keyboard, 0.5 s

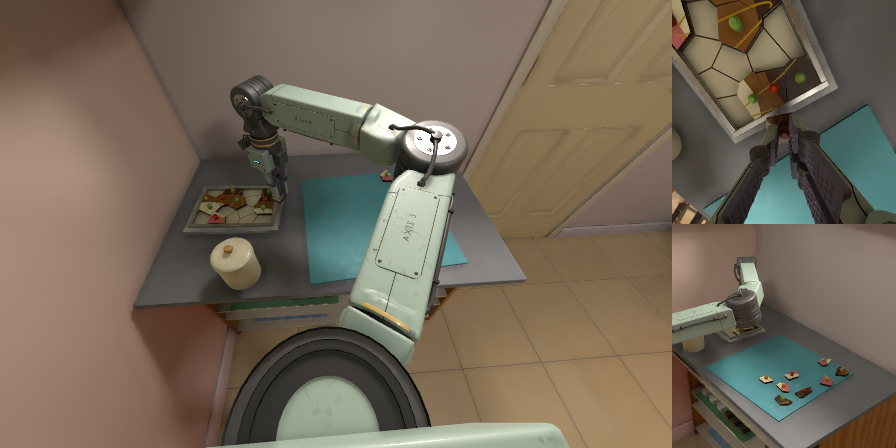R -163 461 505, 1 100 0, 48 0 88, 11. Base. Camera 541, 0 77 64, 100 0 0

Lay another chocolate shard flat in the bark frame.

> a92 f9 s22 e29 x2
